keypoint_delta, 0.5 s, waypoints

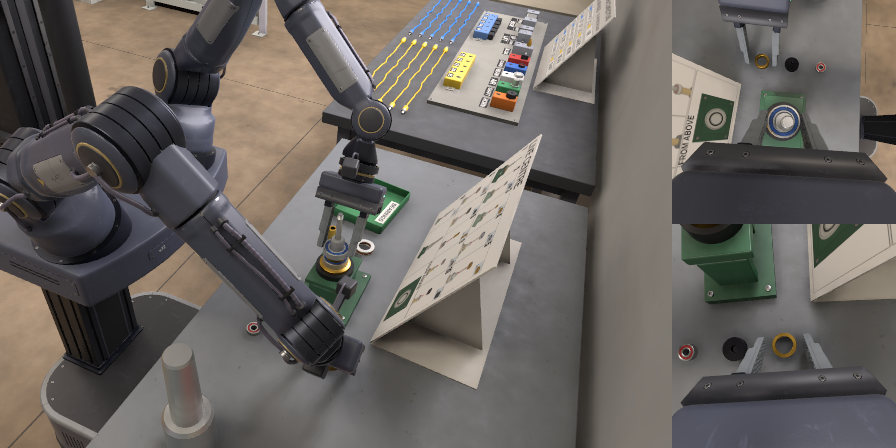R 54 729 537, 19 86 47, 92 0 -38, 54. L 53 623 695, -19 87 -46, -93 0 38, 46. Base. Camera 747, 5 64 77, 100 -8 0

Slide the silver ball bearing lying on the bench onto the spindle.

R500501501537501483463501514 L500502500482500507517500492 B500500500
